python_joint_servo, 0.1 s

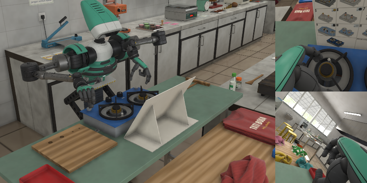R joints 106 100 -94 120 12 -46 81, 560 -503 218, 64 -30 -71, 64 -30 71, 18, tips 17 24 107, 17 70 108, 6 44 74, -10 40 66, -22 39 59. L joints 118 21 -87 111 76 -95 130, 460 -54 193, 4 -38 -93, -82 -54 19, 80, tips 15 1 124, 24 -94 125, 7 -94 126, -10 -41 66, -21 -39 60. Torso joints 188. Base. Camera 1595 -1370 872, -60 69 -40, 76 66 0
right.servo_j([1.856, 1.745, -1.648, 2.101, 0.205, -0.805, 1.412])
right.gripper.move(0.018)
right.move_thumb(0.017, 0.024, 0.107)
right.move_index(0.017, 0.070, 0.108)
right.move_middle(0.006, 0.044, 0.074)
right.move_ring(-0.010, 0.040, 0.066)
right.move_little(-0.022, 0.039, 0.059)
left.servo_j([2.052, 0.375, -1.511, 1.946, 1.328, -1.652, 2.277])
left.gripper.move(0.080)
left.move_thumb(0.015, 0.001, 0.124)
left.move_index(0.024, -0.094, 0.125)
left.move_middle(0.007, -0.094, 0.126)
left.move_ring(-0.010, -0.041, 0.066)
left.move_little(-0.021, -0.039, 0.060)
torso.move(0.188)
base.move(0.000, 0.000, 0.000)

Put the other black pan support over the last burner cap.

right.servo_j([1.856, 1.746, -1.647, 2.102, 0.205, -0.807, 1.411])
right.gripper.move(0.019)
right.move_index(0.017, 0.070, 0.107)
right.move_little(-0.021, 0.039, 0.059)
left.servo_j([2.084, 0.535, -1.528, 2.055, 1.325, -1.669, 2.162])
left.move_ring(-0.010, -0.041, 0.067)
